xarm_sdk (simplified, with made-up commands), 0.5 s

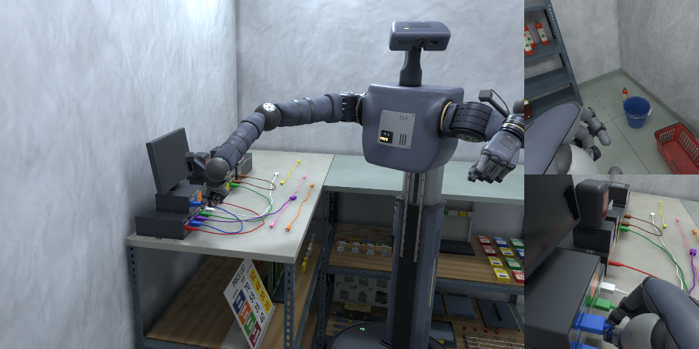R 610 -409 97, 21 -45 -87, -90 -43 0, 0, tips 12 48 123, 16 59 127, 6 45 63, -10 42 56, -22 42 51. L 399 360 309, 17 -47 -86, -94 -34 0, 15, tips 17 -26 106, 17 -68 108, 7 -44 74, -10 -40 66, -21 -39 60. Base. Camera 1484 766 636, -67 -68 -29, -71 70 0
right.set_servo_cartesian([610.3, -409.3, 96.9, 179.7, -29.7, -64.6])
right.set_gripper_position(0)
right.move_thumb(12.0, 48.0, 123.5)
right.move_index(15.7, 59.2, 126.7)
right.move_middle(6.5, 45.3, 62.7)
right.move_ring(-9.9, 42.2, 55.9)
right.move_little(-21.8, 41.9, 50.9)
left.set_servo_cartesian([398.9, 359.8, 309.0, 179.9, -30.3, -70.0])
left.set_gripper_position(134)
left.move_thumb(17.1, -25.7, 106.4)
left.move_index(17.0, -68.1, 108.2)
left.move_middle(6.6, -43.6, 74.0)
left.move_ring(-9.5, -40.4, 65.7)
left.move_little(-21.1, -38.8, 59.8)
base.move(0.0, 0.0, 0.0)

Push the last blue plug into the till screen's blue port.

right.set_servo_cartesian([602.6, -394.9, 115.2, 180.0, -30.0, -64.4])
right.set_gripper_position(116)
right.move_thumb(15.5, 25.6, 124.0)
right.move_index(16.1, 67.1, 125.7)
right.move_middle(6.5, 44.9, 71.0)
right.move_ring(-9.7, 39.9, 65.0)
right.move_little(-20.7, 39.1, 59.0)
left.set_servo_cartesian([399.6, 359.1, 309.0, 179.8, -30.2, -70.0])
left.move_thumb(17.0, -25.6, 106.4)
left.move_index(16.8, -68.1, 108.1)
left.move_middle(6.6, -43.6, 74.1)
left.move_ring(-9.5, -40.0, 65.4)
left.move_little(-20.9, -38.8, 60.0)
